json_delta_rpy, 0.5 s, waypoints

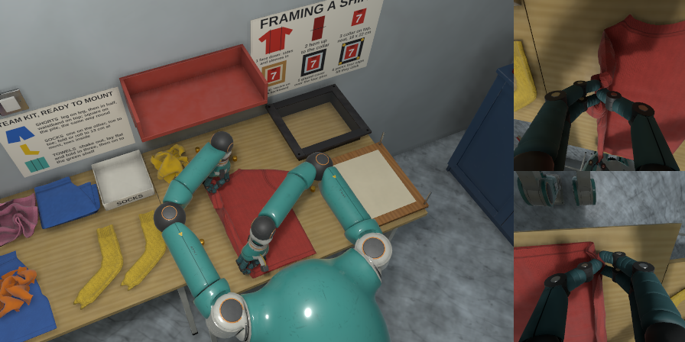R 284 89 55, -1 20 -98, -2 98 20, 0, tips 0 -5 142, 12 7 145, -12 7 145. L 594 90 108, -1 18 -98, -1 -98 -18, 0, tips 0 5 142, 12 -6 145, -12 -5 144. Base. Camera -312 346 1491, 53 -25 -81, -41 -91 1

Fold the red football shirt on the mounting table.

{"right": {"position": {"x": -1.0, "y": -8.9, "z": -1.8}, "rotation": {"roll": 3.7, "pitch": 0.2, "yaw": 0.0}, "thumb": {"thumb_x": 0.0, "thumb_y": 16.6, "thumb_z": -9.3}, "index": {"index_x": 0.0, "index_y": -14.3, "index_z": -7.0}, "middle": {"middle_x": 0.0, "middle_y": -15.0, "middle_z": -7.4}}, "left": {"position": {"x": -0.2, "y": -29.1, "z": -5.8}, "rotation": {"roll": 2.9, "pitch": 0.3, "yaw": -0.1}, "thumb": {"thumb_x": 0.0, "thumb_y": -15.6, "thumb_z": -8.9}, "index": {"index_x": 0.0, "index_y": 14.2, "index_z": -7.0}, "middle": {"middle_x": 0.0, "middle_y": 13.3, "middle_z": -6.5}}}
